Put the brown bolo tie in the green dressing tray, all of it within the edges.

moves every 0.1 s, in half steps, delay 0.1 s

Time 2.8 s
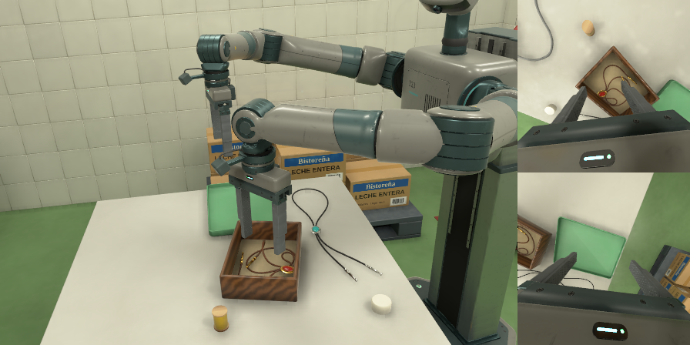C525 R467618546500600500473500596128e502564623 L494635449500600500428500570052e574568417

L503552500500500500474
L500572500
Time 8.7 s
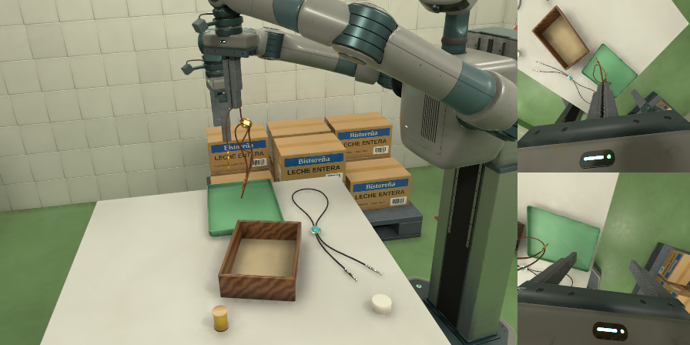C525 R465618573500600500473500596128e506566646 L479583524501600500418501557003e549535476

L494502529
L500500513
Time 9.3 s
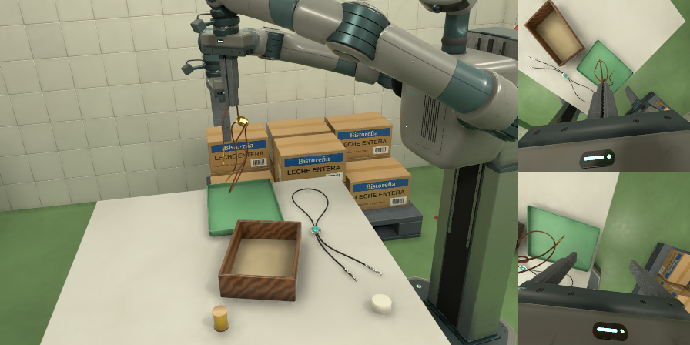C525 R465618573500600500473500596128e506566646 L478584530500600500417500556003e547535483

hold
hold
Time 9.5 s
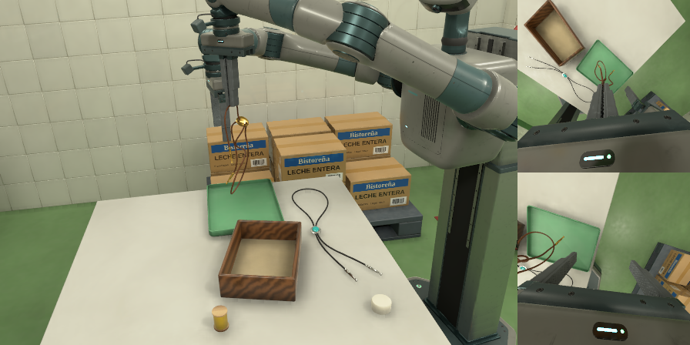C525 R465618573500600500473500596128e506566646 L478584530500600500417500556003e547535483

hold
R504496498 L504498495
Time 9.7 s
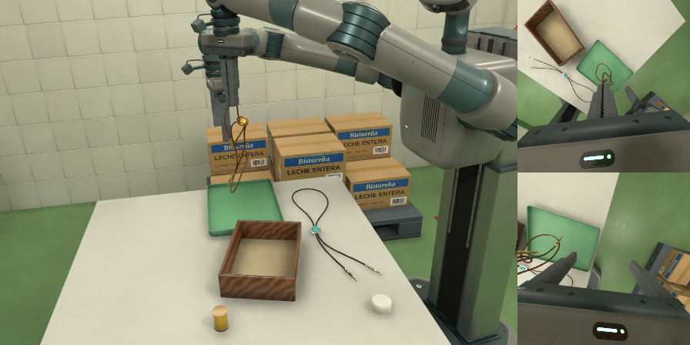C525 R465618573500600500473500596128e506566646 L478584530500600500417500556003e547535483

R505496497 L505498494
hold
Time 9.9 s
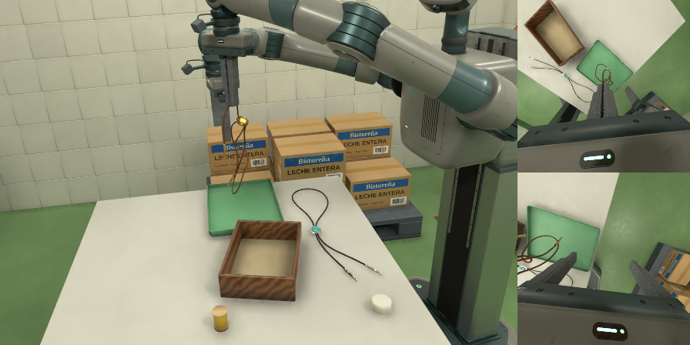C525 R465618573500600500473500596128e506566646 L478584530500600500417500556003e547535483

hold
hold
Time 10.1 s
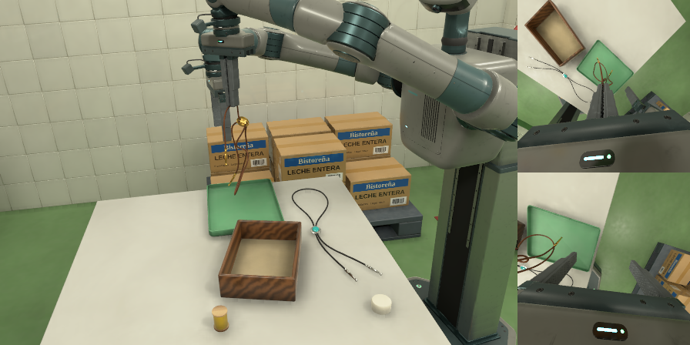C525 R465618573500600500473500596128e506566646 L478584529500600500417500556003e547535482

hold
hold
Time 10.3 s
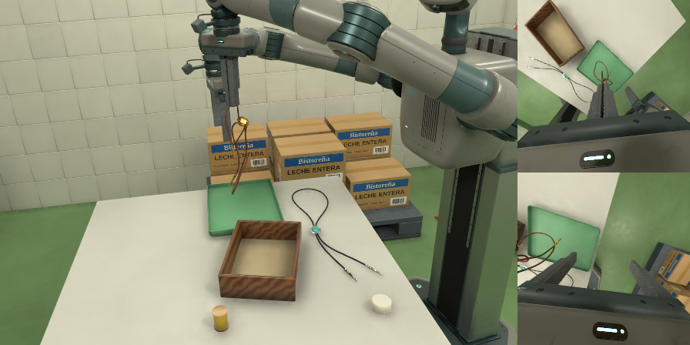C525 R465618573500600500473500596128e506566646 L478584529500600500417500556003e547535482

hold
hold
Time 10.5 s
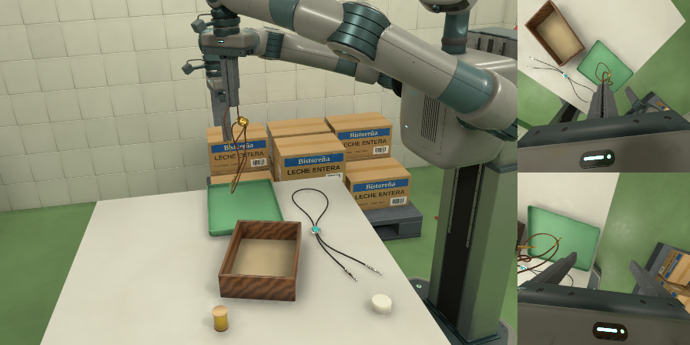C525 R465618573500600500473500596128e506566646 L478584529500600500417500556003e547535483

hold
hold
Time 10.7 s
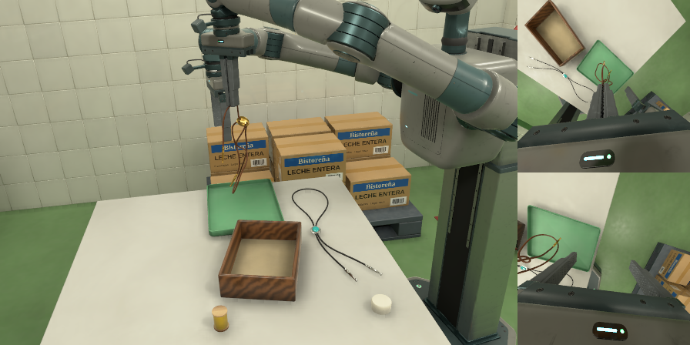C525 R465618573500600500473500596128e506566646 L478584529500600500417500556003e547535483

hold
hold
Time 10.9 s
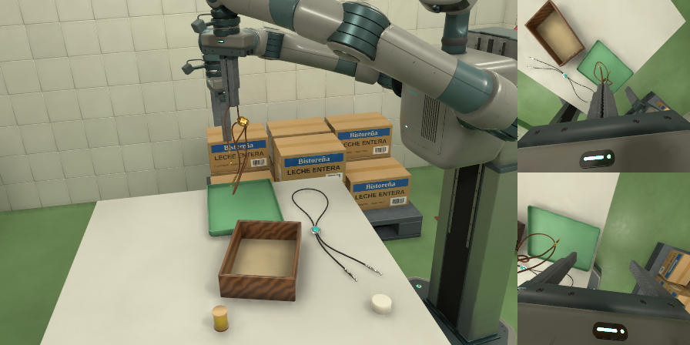C525 R465618573500600500473500596128e506566646 L478584529500600500417500556003e547535483

hold
hold
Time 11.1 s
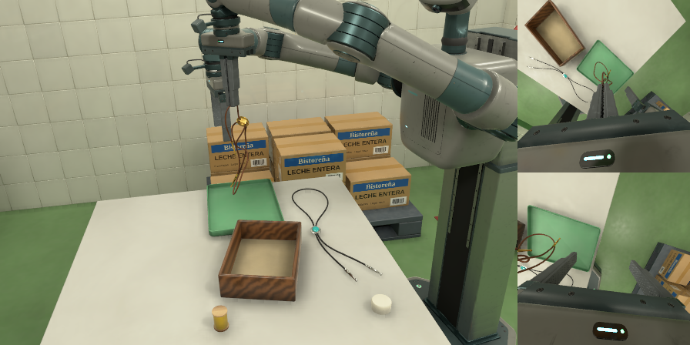C525 R465618573500600500473500596128e506566646 L478584529500600500417500556003e547535483

hold
hold
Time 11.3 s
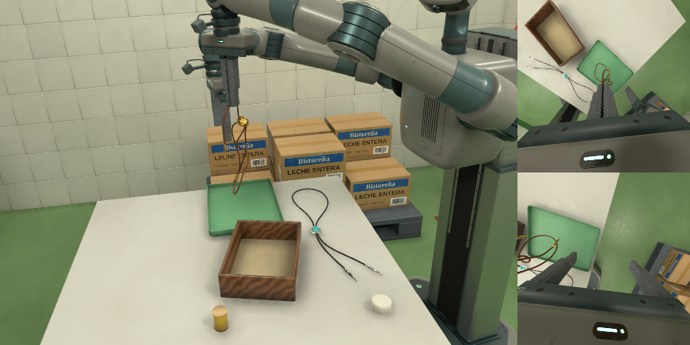C525 R465618573500600500473500596128e506566646 L478584529500600500417500556003e547535483

hold
hold
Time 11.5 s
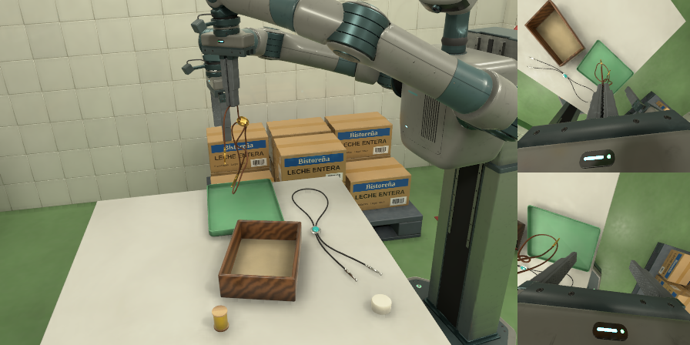C525 R465618573500600500473500596128e506566646 L478584529500600500417500556003e547535483

hold
hold
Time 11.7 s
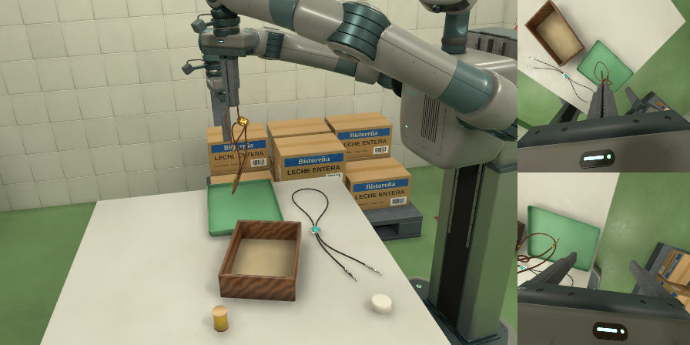C525 R465618573500600500473500596128e506566646 L478584529500600500417500556003e547535483

hold
hold
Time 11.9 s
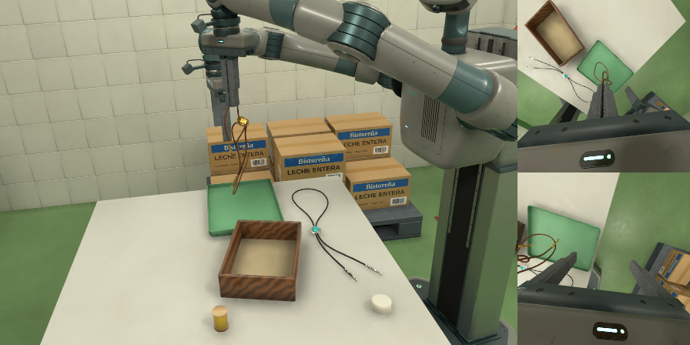C525 R465618573500600500473500596128e506566646 L478584529500600500417500556003e547535483

hold
hold
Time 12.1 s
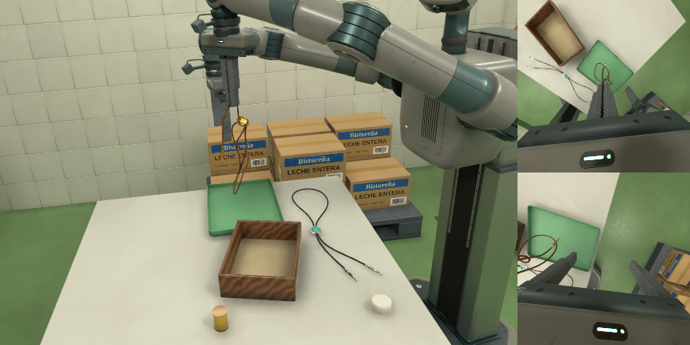C525 R465618573500600500473500596128e506566646 L478584529500600500417500556003e547535483

hold
hold
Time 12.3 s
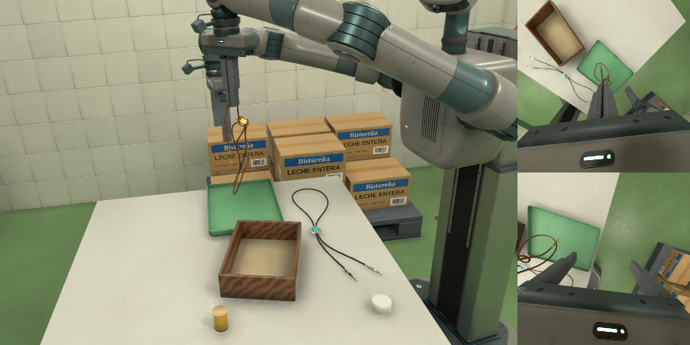C525 R465618573500600500473500596128e506566646 L478584529500600500417500556003e547535483

hold
hold
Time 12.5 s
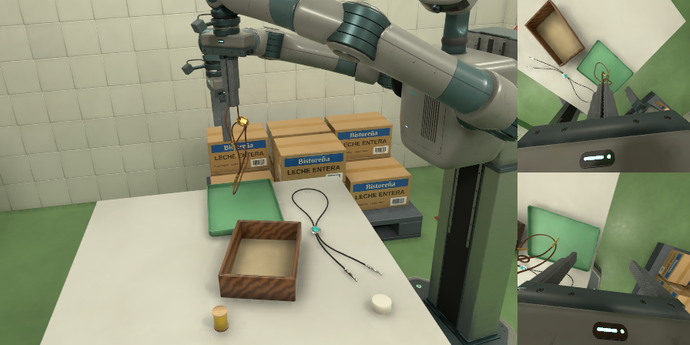C525 R465618573500600500473500596128e506566646 L478584529500600500417500556003e547535483

hold
hold
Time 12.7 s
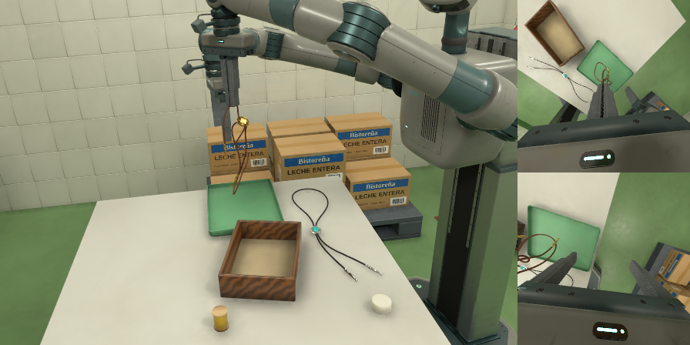C525 R465618573500600500473500596128e506566646 L478584529500600500417500556003e547535483

hold
hold
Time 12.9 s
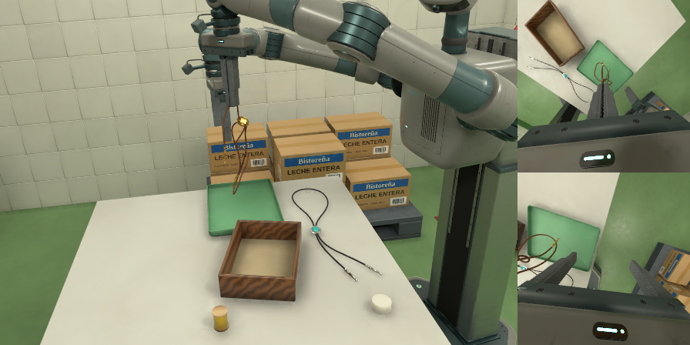C525 R465618573500600500473500596128e506566646 L478584529500600500417500556003e547535483

hold
hold
